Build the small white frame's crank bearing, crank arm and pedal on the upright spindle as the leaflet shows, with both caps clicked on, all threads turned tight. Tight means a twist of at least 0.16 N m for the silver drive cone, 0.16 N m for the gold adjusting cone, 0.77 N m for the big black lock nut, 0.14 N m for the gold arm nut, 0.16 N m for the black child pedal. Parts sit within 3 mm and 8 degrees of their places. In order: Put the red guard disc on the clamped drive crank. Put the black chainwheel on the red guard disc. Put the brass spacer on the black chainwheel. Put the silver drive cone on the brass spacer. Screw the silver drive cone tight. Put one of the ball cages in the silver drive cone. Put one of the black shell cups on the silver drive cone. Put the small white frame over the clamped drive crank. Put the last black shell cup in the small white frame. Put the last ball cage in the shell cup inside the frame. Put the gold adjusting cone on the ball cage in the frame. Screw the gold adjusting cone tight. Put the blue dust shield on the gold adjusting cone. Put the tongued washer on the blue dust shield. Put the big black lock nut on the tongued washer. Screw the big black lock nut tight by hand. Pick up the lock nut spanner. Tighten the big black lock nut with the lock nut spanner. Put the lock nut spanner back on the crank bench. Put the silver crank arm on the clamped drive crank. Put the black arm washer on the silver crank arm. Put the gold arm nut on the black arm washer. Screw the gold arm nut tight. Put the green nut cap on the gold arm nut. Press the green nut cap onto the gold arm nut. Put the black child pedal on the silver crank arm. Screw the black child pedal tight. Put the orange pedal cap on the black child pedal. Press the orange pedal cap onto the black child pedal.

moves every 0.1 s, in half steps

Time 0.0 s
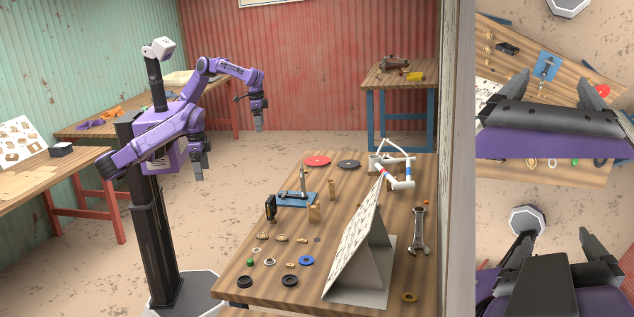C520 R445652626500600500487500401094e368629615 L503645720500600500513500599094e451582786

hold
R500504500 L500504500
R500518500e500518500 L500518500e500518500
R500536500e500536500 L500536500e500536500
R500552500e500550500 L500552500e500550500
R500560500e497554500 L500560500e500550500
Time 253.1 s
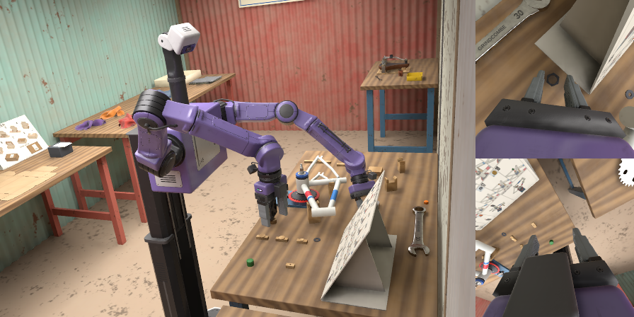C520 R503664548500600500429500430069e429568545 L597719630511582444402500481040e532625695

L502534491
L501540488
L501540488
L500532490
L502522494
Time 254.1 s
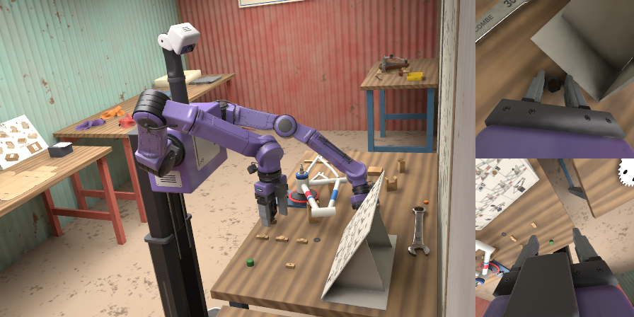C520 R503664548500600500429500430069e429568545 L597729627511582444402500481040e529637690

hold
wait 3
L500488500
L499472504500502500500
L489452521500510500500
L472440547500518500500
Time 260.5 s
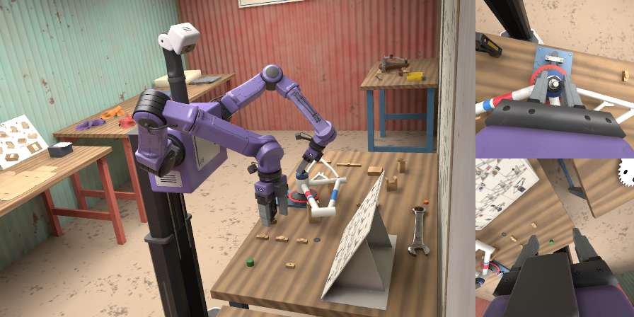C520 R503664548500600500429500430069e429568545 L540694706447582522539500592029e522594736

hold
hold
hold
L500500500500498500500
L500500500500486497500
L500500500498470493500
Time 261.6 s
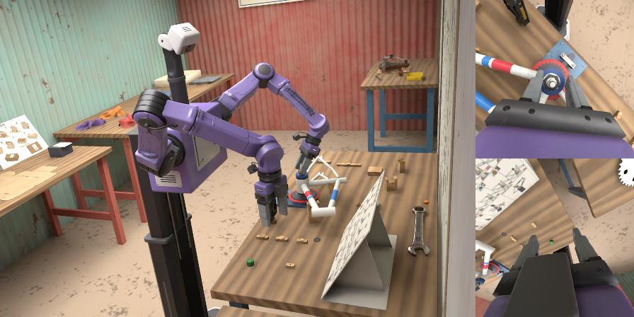C520 R503664548500600500429500430069e429568545 L540695706456589487471500596044e512593751

L506500499512386481500
L503502500516386482500
L503502500519386485500e465424476
L503500500521386489500
L503500502522386494500
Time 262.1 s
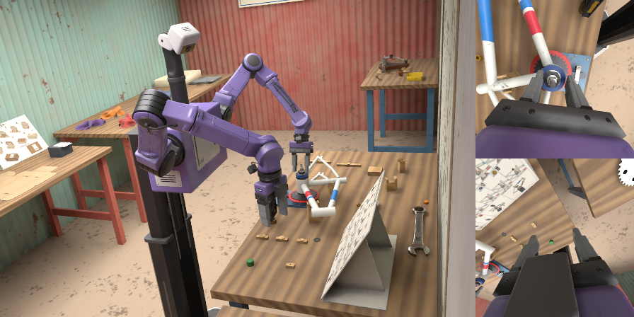C520 R503664548500600500429500430069e429568545 L541696705490595472406500534044e501580752

L503500502524386498500
L503502500523388503500
L504502498524388505500
L504504498521388509500e518470365
L503504500519390512500
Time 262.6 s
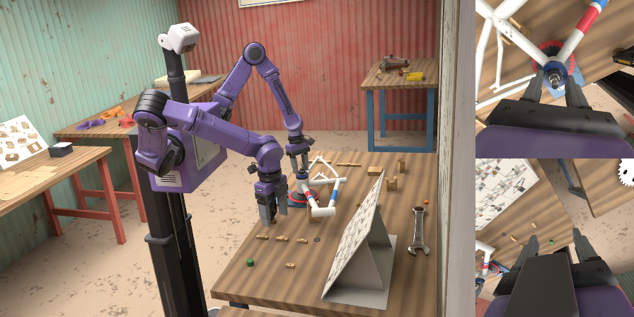C520 R503664548500600500429500430069e429568545 L542696706506599490416500446044e505565721

L501502498515396514500e510496384
L501500498509418512500e508502403
L501500498506444509500
L501500498502472504500
L500500500500490503460
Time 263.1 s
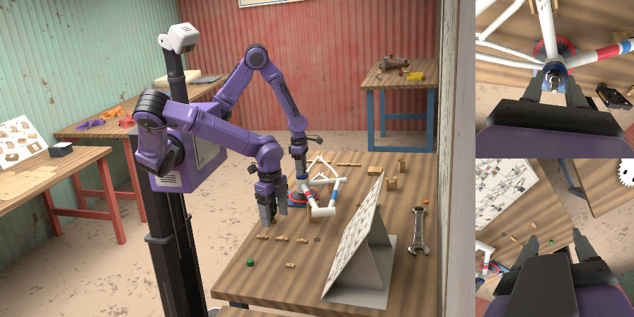C520 R503664548500600500429500430069e429568545 L542696705500600500460500408044e507565702

L499500502500498500460
L500500503500500500460
L500500500500500500490
L500500500500504500490
L500500500500516500490e499502492
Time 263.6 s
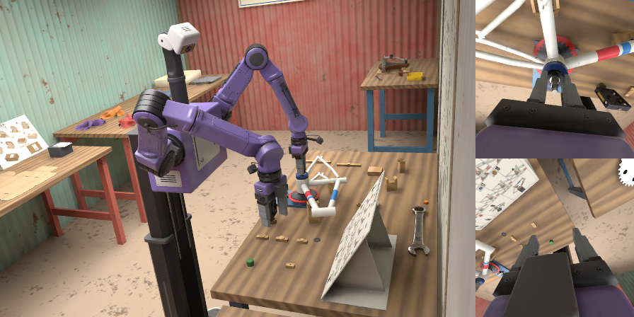C520 R503664548500600500429500430069e429568545 L542696705500600500461500408029e507565702

L500500500500536500500
L500500500500570500500
L500500500500602500500
L500500500500624500500
L500500500500632500500
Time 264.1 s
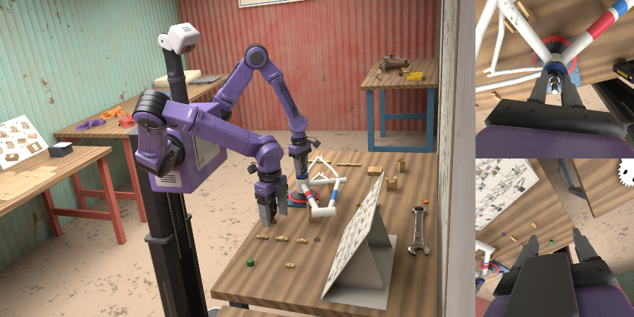C520 R503664548500600500429500430069e429568545 L543696705500600500416500446029e507565706

L500500500500634500500
L500500500500636500500
L498500499500636500500e501508561
L498500499499636502500
L498500499499636502500
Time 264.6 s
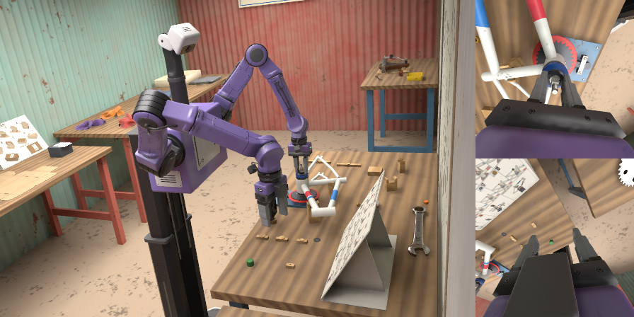C520 R503664548500600500429500430069e429568545 L543696705500600500413500549029e507566718

L497500500499636502500
L497500500499634502500
L497500500499634502500e496528578
L497500500499636502500
L497500500499636502500e494542584
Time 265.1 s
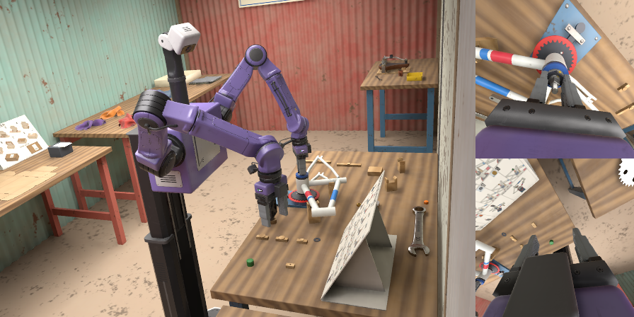C520 R503664548500600500429500430069e429568545 L543696705500600500492500600029e507571734

L497500500499636502500
L497500500500636500500e492550577
L497500500500636500500
L497500500500636500500e490554563
L499500502500636500500
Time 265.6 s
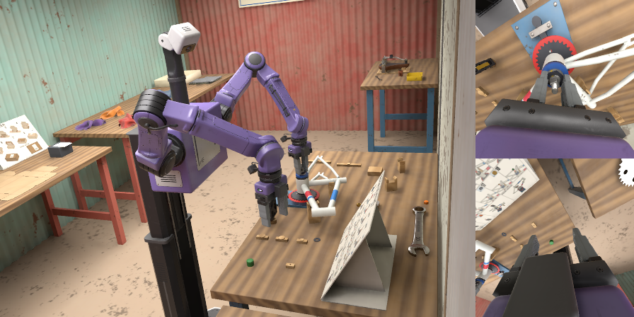C520 R503664548500600500429500430069e429568545 L543696705500600500590500544029e504581750

L499500502500636500500e488554551
L499500502500636500500
L499500502500636500500e488550541
L499500502500636500500e489552537
L499500502500636500500
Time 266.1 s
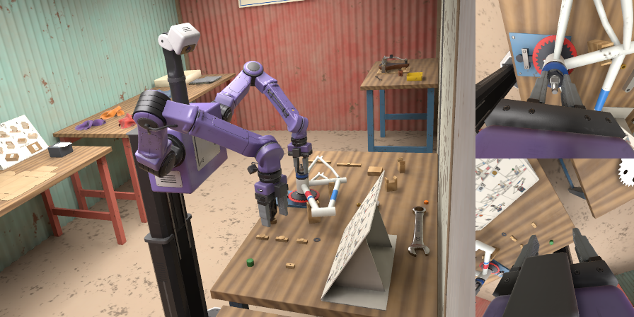C520 R503664548500600500429500430069e429568545 L543696705500600500580500440029e502593761

L499500502500636500500e490550530
L499500502500636500500
L499500502500636500500e489550524
L500500500500636500500
L500500500500636500500e490548520
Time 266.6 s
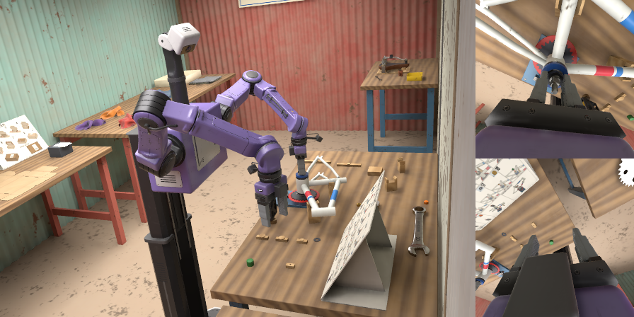C520 R503664548500600500429500430069e429568545 L542696705500600500485500401029e499604767

L500500500500636500500
L500500500500632500500e488548516
L500500500500624500500e488556516
L500500500500598500500e485562516
L500500500500568500500
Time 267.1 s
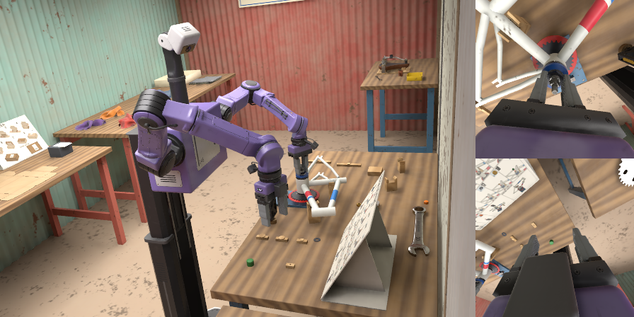C520 R503664548500600500429500430069e429568545 L543696705500600500409500459029e497615770

L500500500500536500500e491530508
hold
hold
hold
hold
